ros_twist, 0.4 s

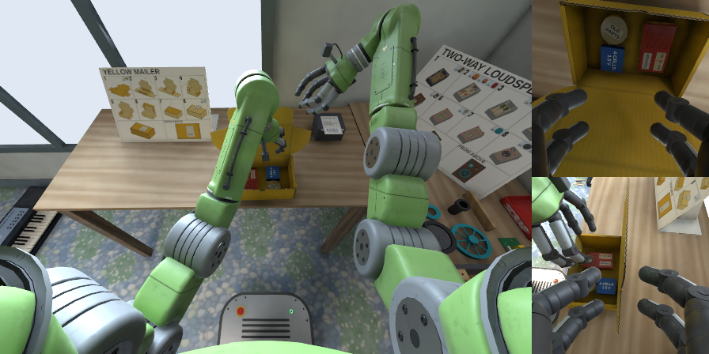R 636 -115 316, -3 69 -72, 99 10 6, 36, tips 19 -26 147, 18 26 147, -18 25 147, -18 -25 147. L 549 6 215, 35 -5 -94, -9 99 -9, 65, tips 19 40 147, 18 -40 147, -18 -40 147, -18 40 147. Base. Head 0 55. Camera 106 -1 688, 57 0 -82, 0 -100 0

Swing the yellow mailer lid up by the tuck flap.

right_twist: {linear: {x: 0.011, y: 0.031, z: -0.012}, angular: {x: 0.09, y: 0.15, z: -0.12}}
right_gripper: {position: 0.036}
right_thumb: {thumb_x: 0.000, thumb_y: 0.000, thumb_z: 0.000}
right_index: {index_x: 0.000, index_y: 0.000, index_z: 0.000}
right_middle: {middle_x: 0.000, middle_y: 0.000, middle_z: 0.000}
right_ring: {ring_x: 0.000, ring_y: 0.000, ring_z: 0.000}
left_twist: {linear: {x: 0.053, y: 0.081, z: 0.192}, angular: {x: -1.02, y: 0.18, z: 0.95}}
left_gripper: {position: 0.065}
left_thumb: {thumb_x: 0.000, thumb_y: 0.000, thumb_z: 0.000}
left_index: {index_x: 0.000, index_y: 0.000, index_z: 0.000}
left_middle: {middle_x: 0.000, middle_y: 0.000, middle_z: 0.000}
left_ring: {ring_x: 0.000, ring_y: 0.000, ring_z: 0.000}
cmd_vel: {linear: {x: 0.000, y: 0.000}, angular: {z: 0.000}}
head: {pan: 0.00, tilt: 0.00}
